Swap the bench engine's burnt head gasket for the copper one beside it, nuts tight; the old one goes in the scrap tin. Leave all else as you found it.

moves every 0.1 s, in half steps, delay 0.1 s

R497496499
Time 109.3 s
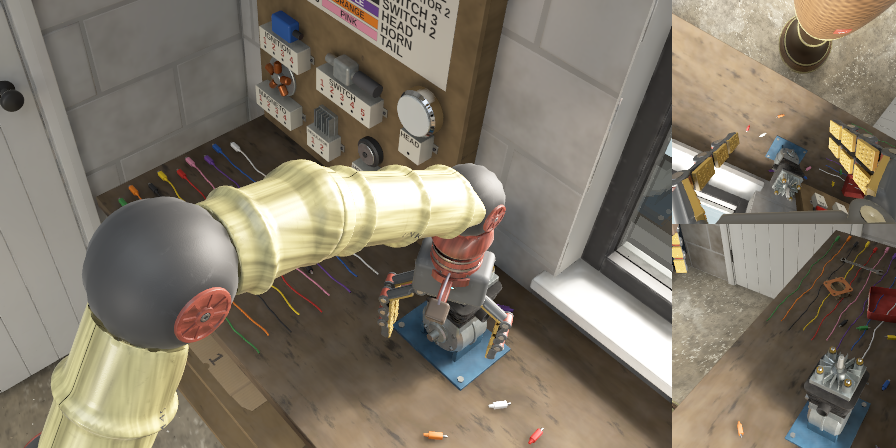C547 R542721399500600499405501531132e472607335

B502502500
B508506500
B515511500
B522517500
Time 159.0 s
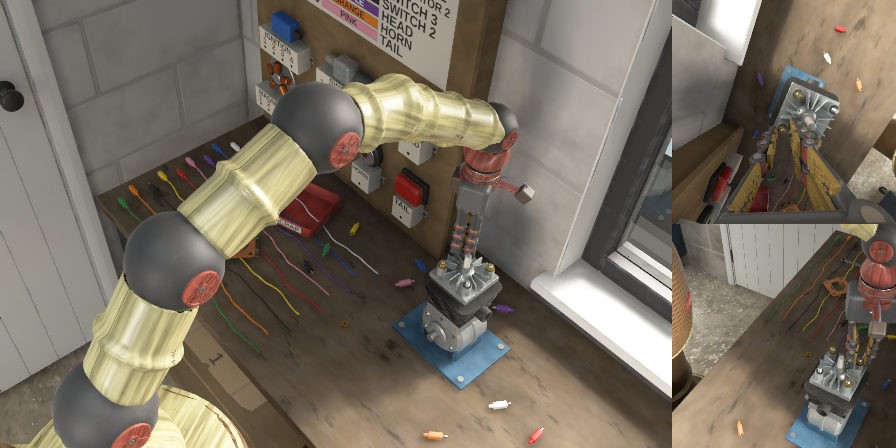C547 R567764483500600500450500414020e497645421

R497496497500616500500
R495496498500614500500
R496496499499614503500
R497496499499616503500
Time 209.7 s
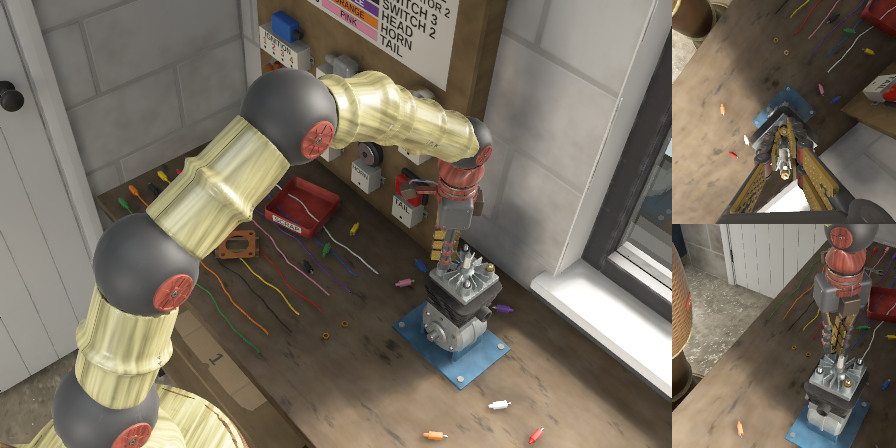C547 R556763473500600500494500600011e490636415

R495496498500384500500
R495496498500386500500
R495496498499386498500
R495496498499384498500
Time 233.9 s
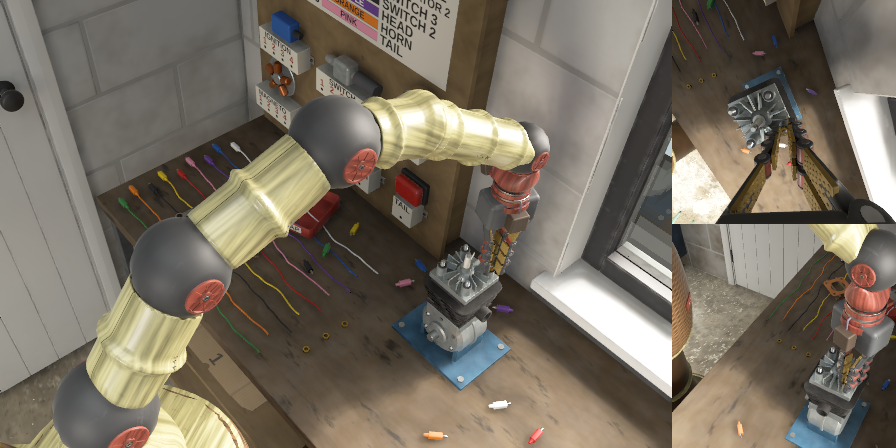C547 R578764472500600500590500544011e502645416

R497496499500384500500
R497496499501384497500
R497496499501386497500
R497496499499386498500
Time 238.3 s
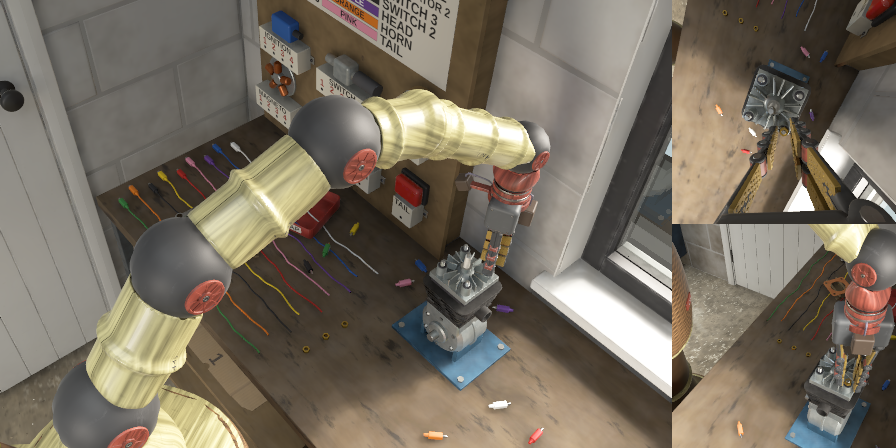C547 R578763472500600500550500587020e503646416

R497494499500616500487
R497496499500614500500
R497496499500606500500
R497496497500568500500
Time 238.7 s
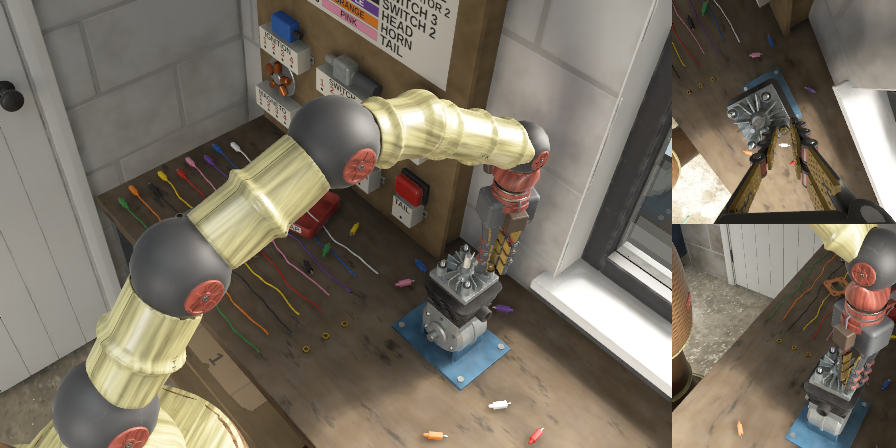C547 R578763472500600500598500518020e502645416

hold
hold
hold
R497496497500500500500
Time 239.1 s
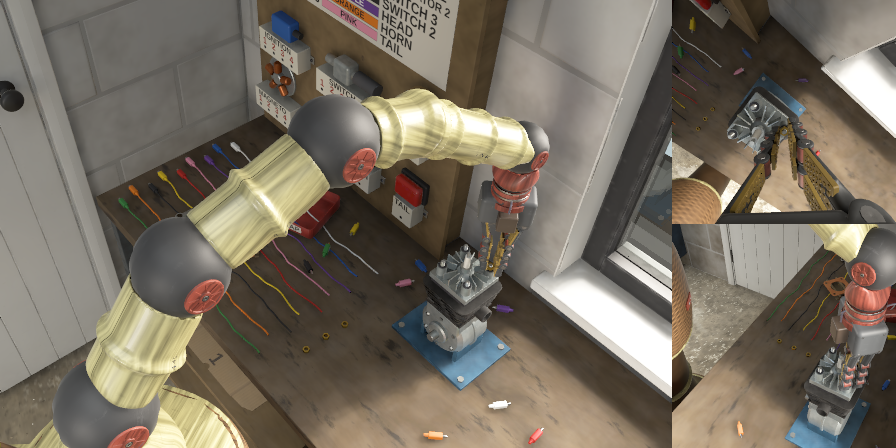C547 R578763472500600500599500488012e502645416

hold
hold
R497496497500452500500
R497496497500402500500
R497496497499386498500
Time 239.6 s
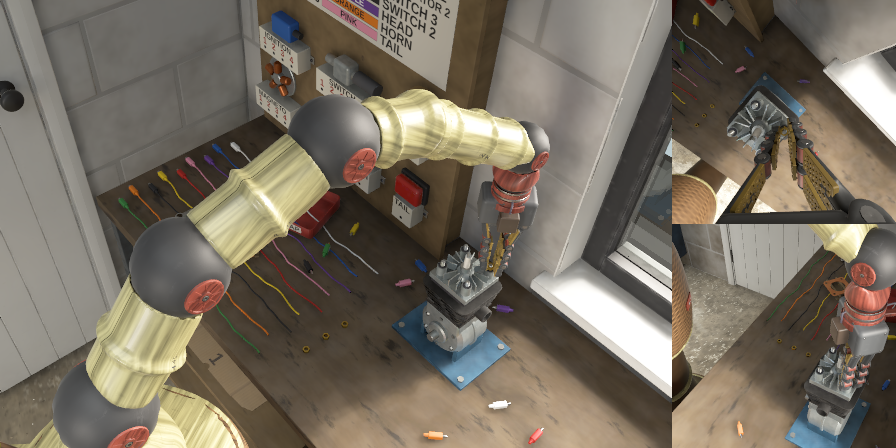C547 R578763472500600500599500512011e502645416

R497496499501384497500
R497496499501384497500
R497496499500386500500
R497496499499386498500
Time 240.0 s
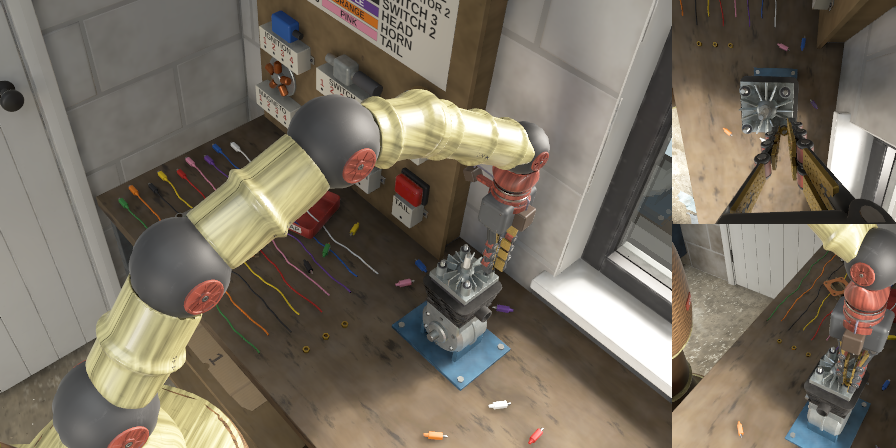C547 R578763472500600500563500578011e502645416

R497496499499384498500
R496496499500384500500
R496496499500384500500
R496496499502384499500
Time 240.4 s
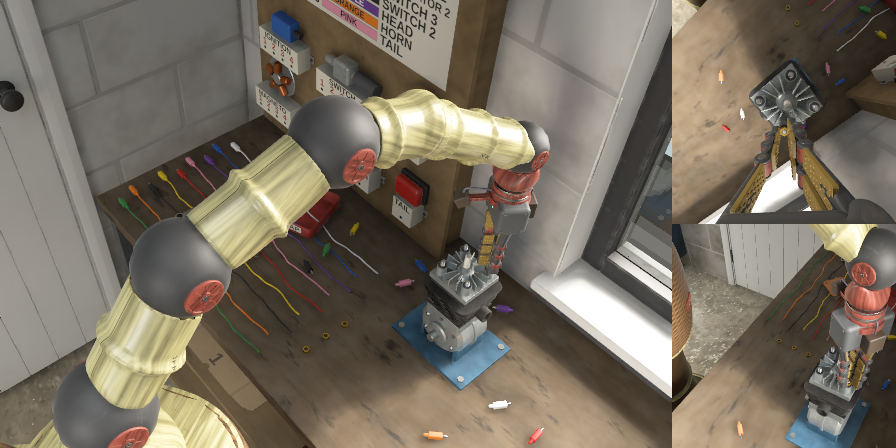C547 R578763472500600500481500598011e502645416

R495496498502386499500
R495496498499386498500
R495496498499384498500
R495496498500384500500
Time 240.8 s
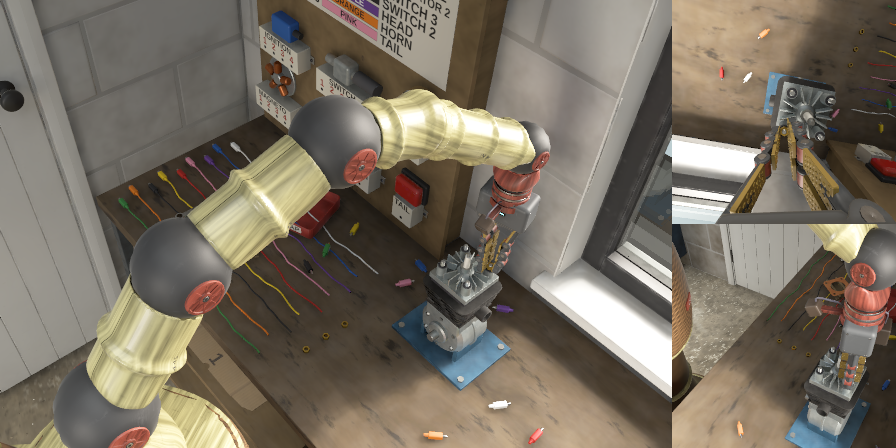C547 R578763472500600500413500549011e502645416

R495496498500384500500
R495496498500384500500
R495496498499386498500
R495496498501386497500
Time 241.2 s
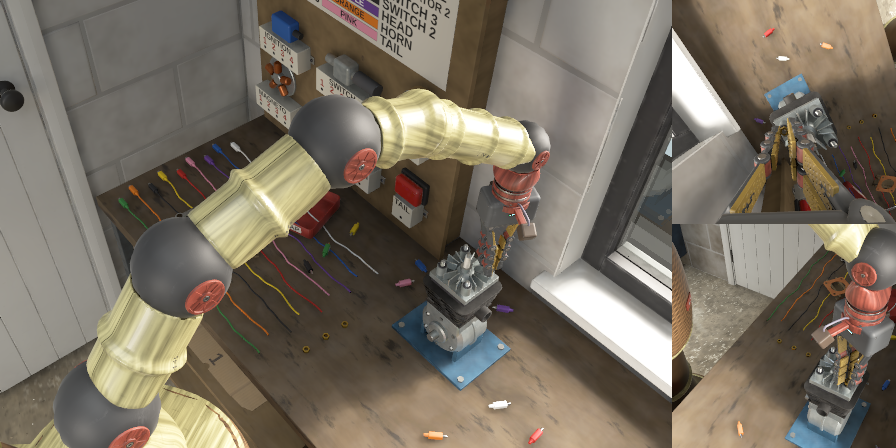C547 R578763472500600500407500464011e502645416

R495496498502384499500
R495496498500384500500
R495496498499384498500
R497496497499384498500
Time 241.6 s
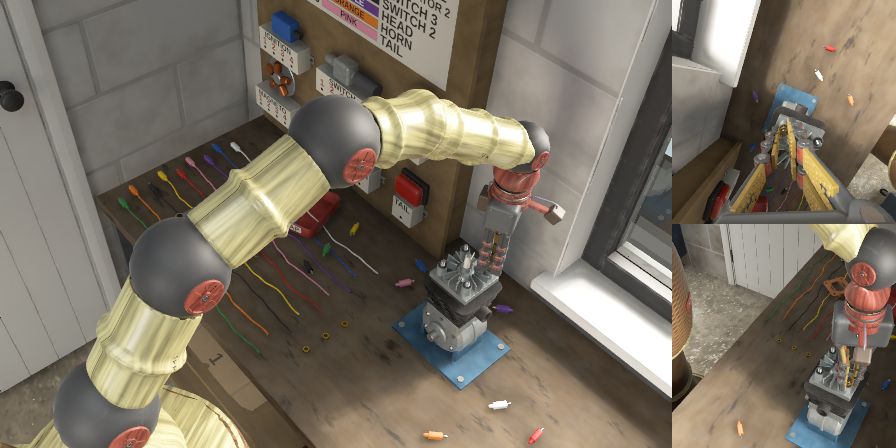C547 R578763472500600500467500406011e502645416

R497496497500392500510
R497496497500432500509
R497496497500474500500
R497496497500496500500
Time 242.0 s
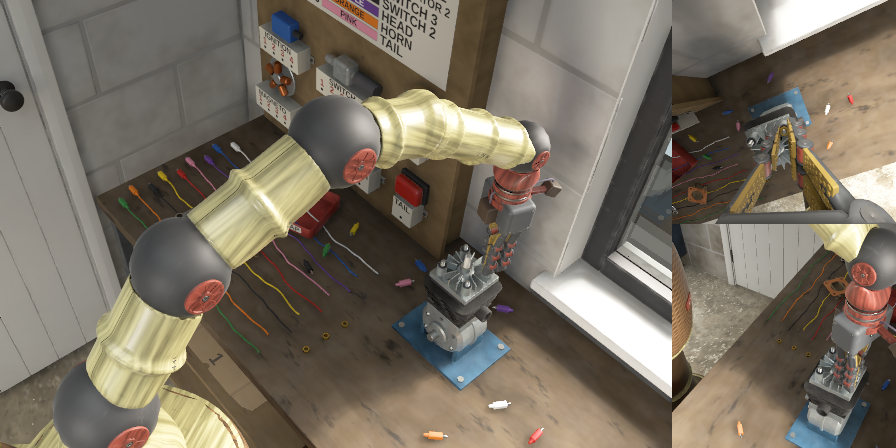C547 R578763472500600500538500408012e502645416

R497496499500512500500
R497496499500552500500
R497496499500592500500
R497496499500612500500
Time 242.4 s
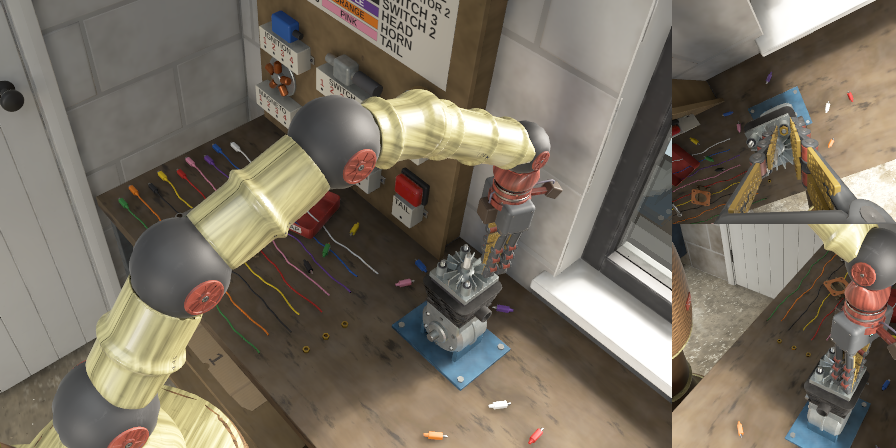C547 R577763472500600500524500403020e502645416

R497496499500616500500
R497496497500616500500
R497496497500614500500
R497496499501614502500
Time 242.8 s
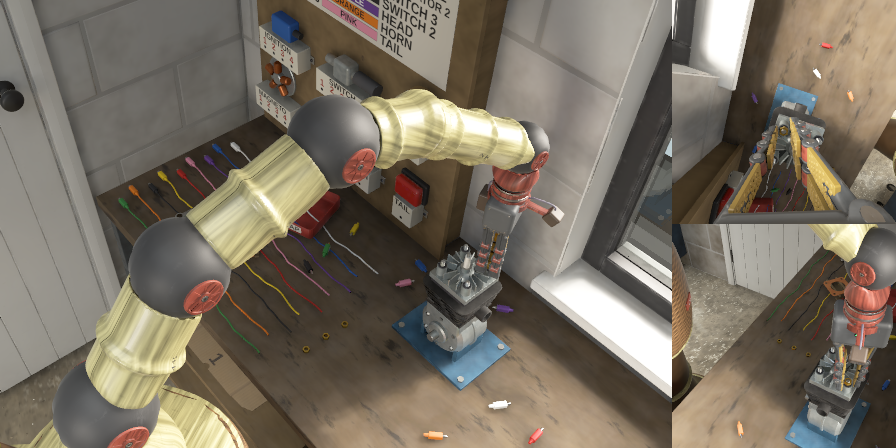C547 R578763472500600500443500418020e502645416

R497496499501616502500
R497496499498616501500
R497496499498614501500
R496496499501614502500
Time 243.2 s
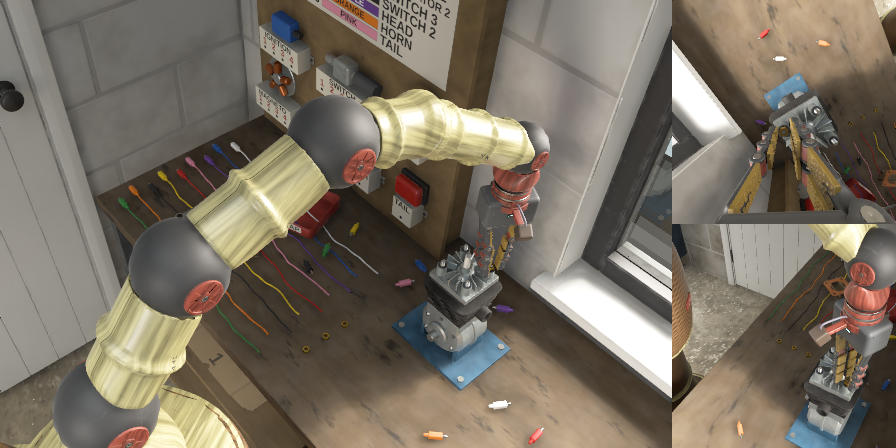C547 R578763472500600500400500491020e502645416

R497496497501616502500
R497496497500616500500
R497496499500616500500
R497496499500616500500
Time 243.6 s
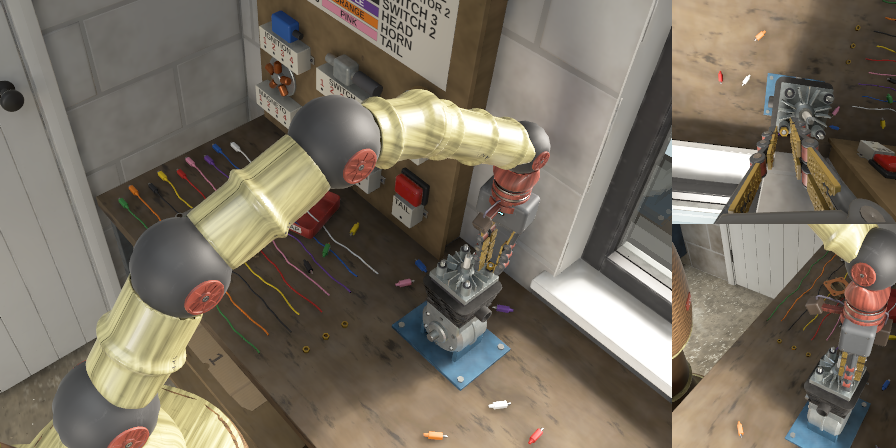C547 R578763472500600500437500578020e502645416

R497496499500616500500
R497496499501614502500
R495496498501614502500
R497496497500616500500
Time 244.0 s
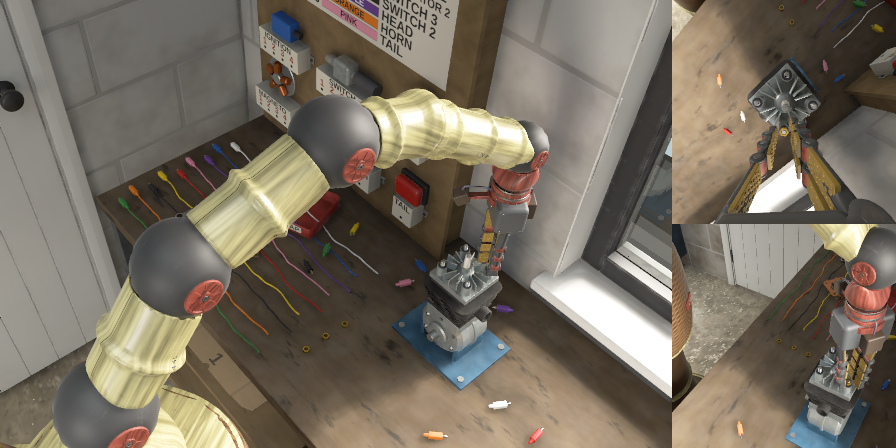C547 R578763472500600500509500600020e502645416

R497494499500616500500
R497494499501614502500
R497496499501614502487
R497498497500616500500
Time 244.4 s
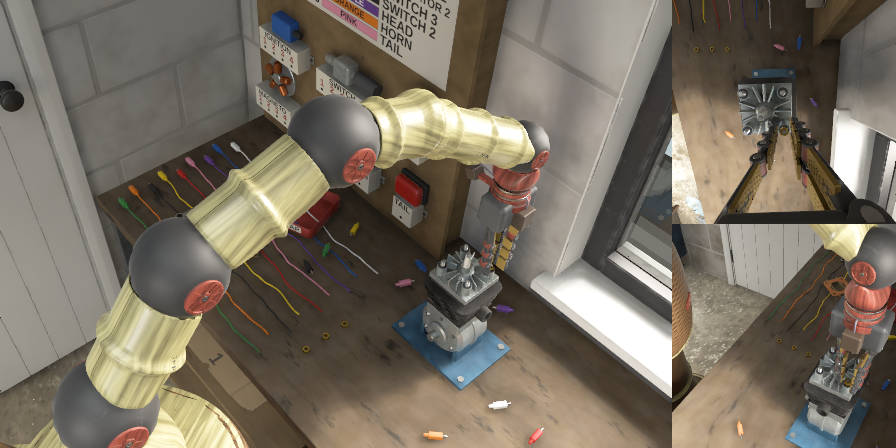C547 R578763472500600500582500558020e502645416

R497496497500608500500
R496496499500566500500
R497496499500524500500
hold
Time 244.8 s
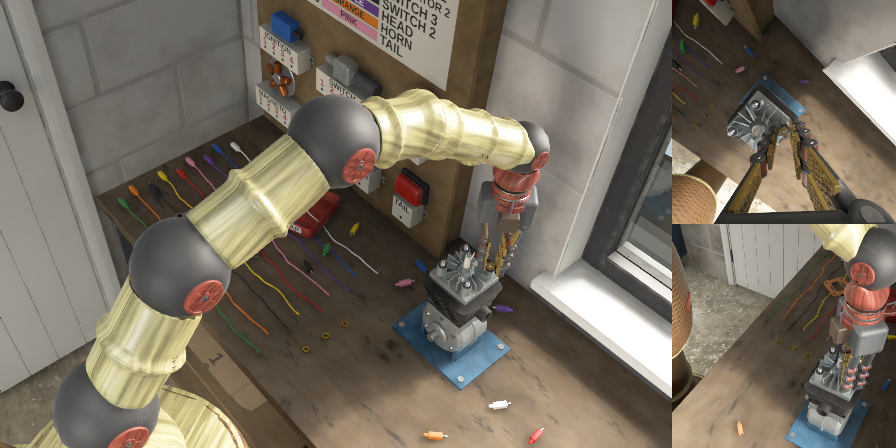C547 R577763472500600500599500489018e502645416

hold
hold
hold
R497496497500450500500
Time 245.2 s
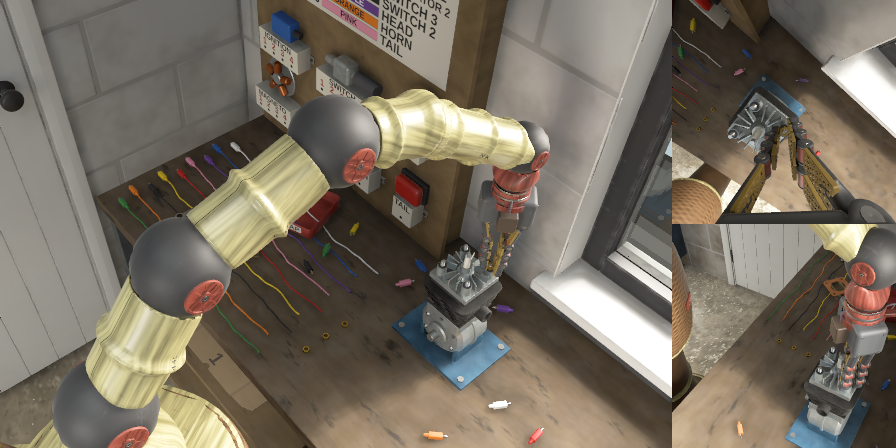C547 R578763472500600500599500487012e502645416

R497496497499402498500
R497496499499386498500
R497496499499386498500
R497496499502386499500
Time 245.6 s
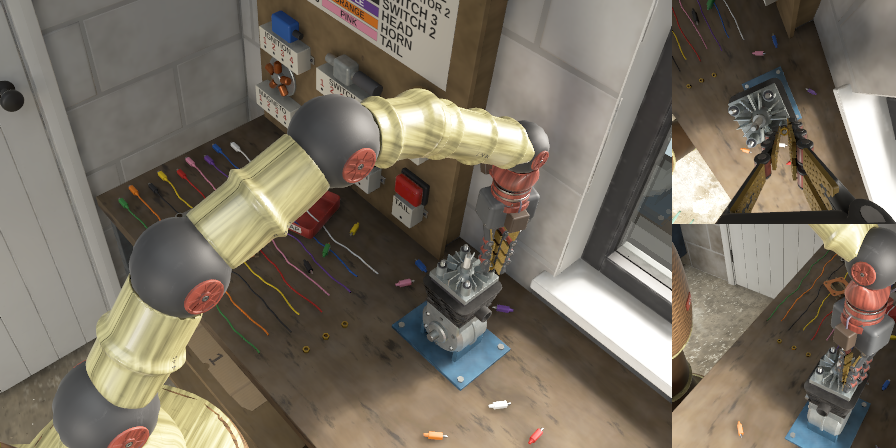C547 R578763472500600500590500544011e502645416

R497496499502384499500
R497496499499384498500
R497496499499386498500
R496496499500386500500
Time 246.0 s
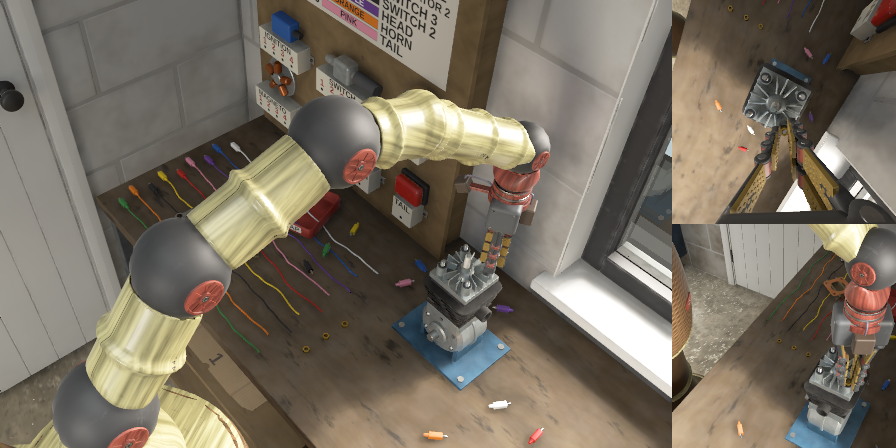C547 R578763472500600500514500599011e502645416

R496496499502384499500
R496496499502384499500
R495496498499384498500
R495496498499384498500
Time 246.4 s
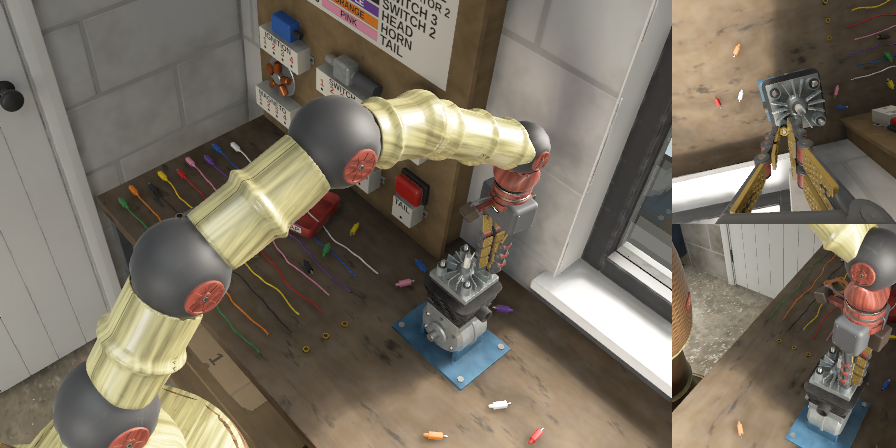C547 R578763472500600500442500581011e502645416

R495496498500386500500
R495496498500386500500
R495496498500384500500
R495496498500384500500
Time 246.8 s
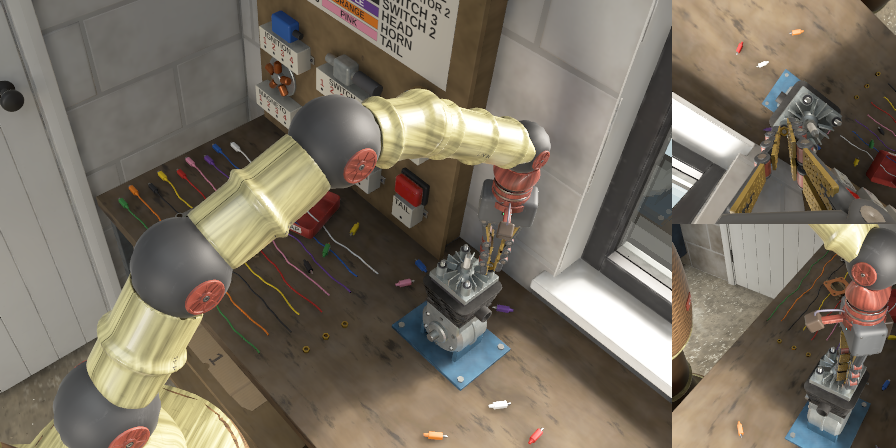C547 R578763472500600500400500508011e502645416

R495496498501384497500
R495496498501384497500
R495496498500386500500
R495496498500386500500
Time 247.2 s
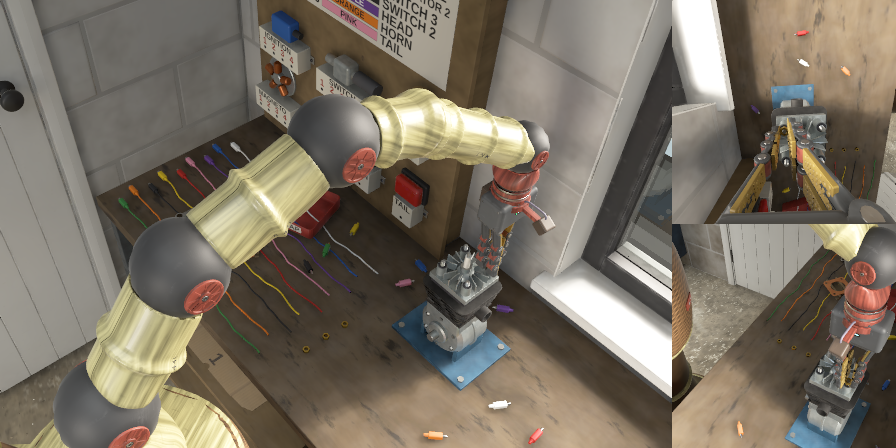C547 R578763472501600500430501428011e502645416

R495496498499384498500
R497496497499384498500
R497496497500392500510
R497496497500432500509
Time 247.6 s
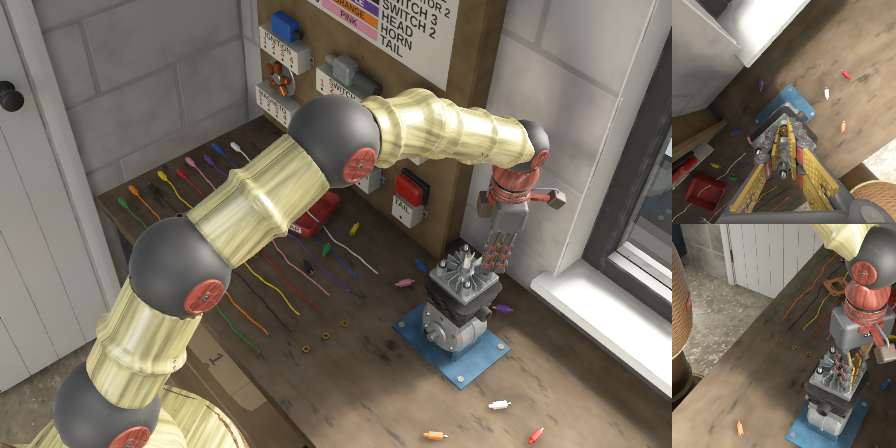C547 R578763472500600500510500401011e502645416

R497496497500474500500
hold
R497496497500510500500
R497496497500552500500
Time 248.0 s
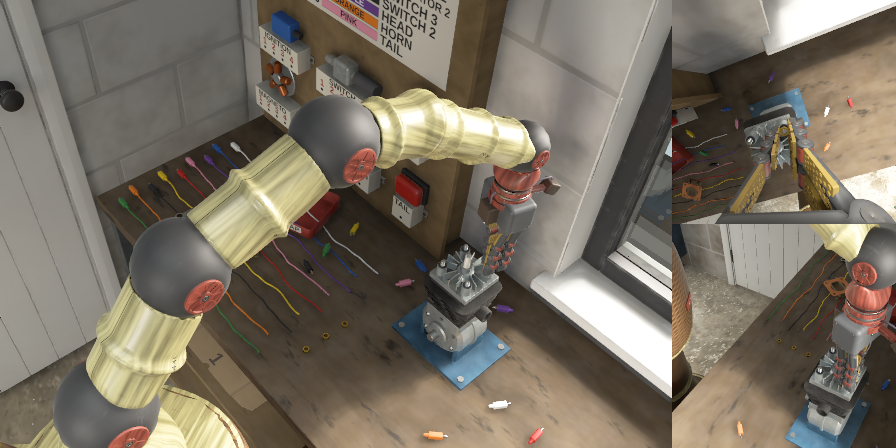C547 R578763472500600500540500409014e502645416

R497496499500594500500
R497496499500612500500
R497496499500614500500
R497496499500616500500
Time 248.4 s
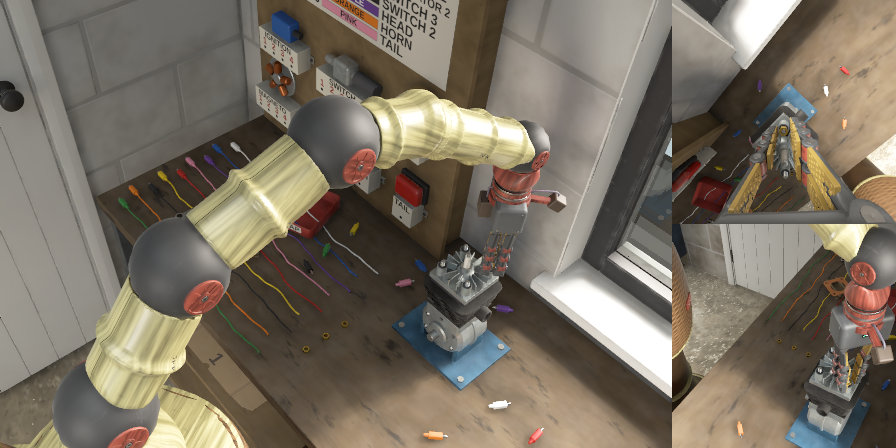C547 R577763472500600500483500401020e502645416

R497496499500616500500
R497496499501614502500
R497496499501614502500
R497496497498616501500
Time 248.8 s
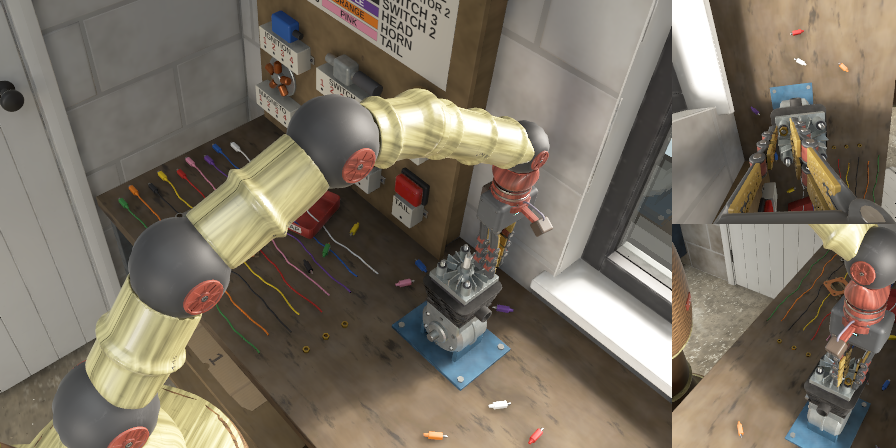C547 R578763472500600500414500450020e502645416

R497496497498616501500
R496496499500616500500
R496496499500616500500
R497494499501614502500
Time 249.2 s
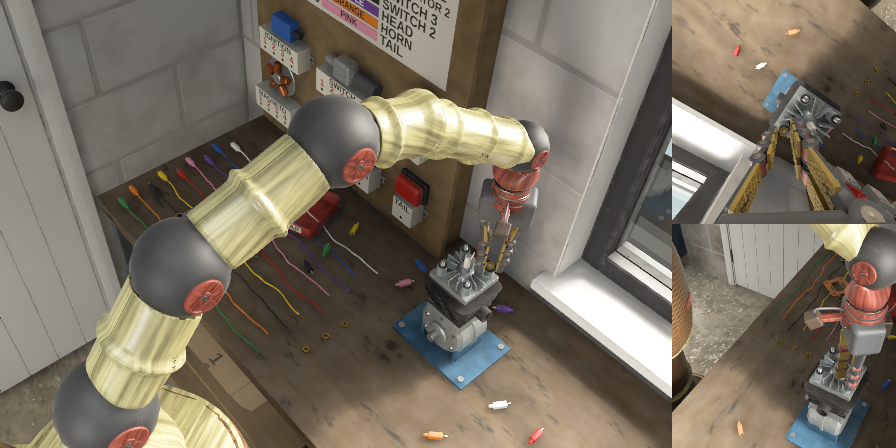C547 R578763472500600500406500534020e502645416

R497496499501614502500
R497496497500616500500
R497496497500616500500
R497494499500616500500
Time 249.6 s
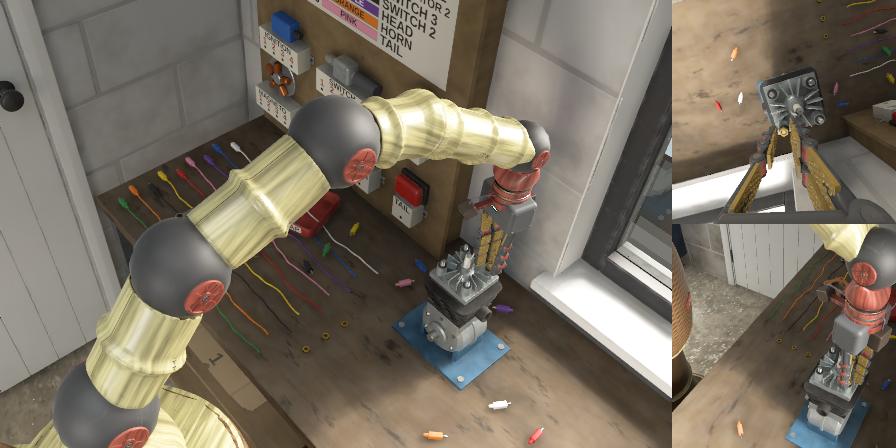C547 R578763472500600500466500594020e502645416

R497496499500616500500
R497496499501614502500
R497496497501614502500
R497496497500616500500
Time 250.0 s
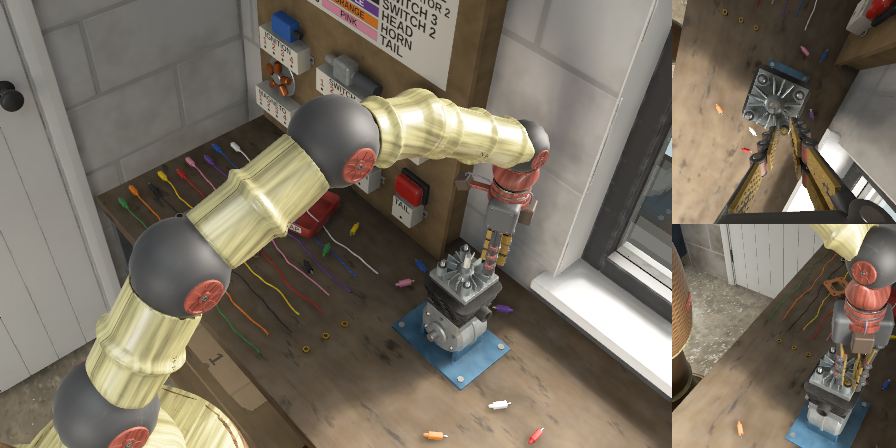C547 R578763472500600500550500587020e502645416

R496496499500616500487
R496496499500614500500
R497496499500606500500
R497496499500568500500
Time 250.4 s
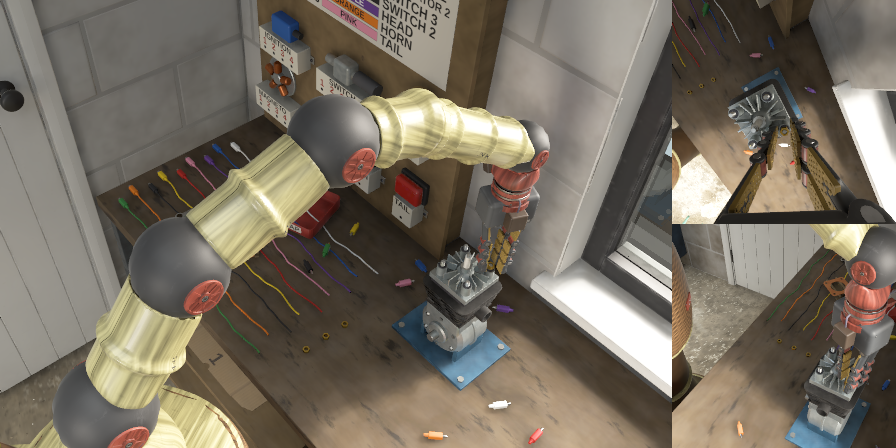C547 R577763472500600500598500518020e502645416

hold
hold
hold
R497496497500500500500
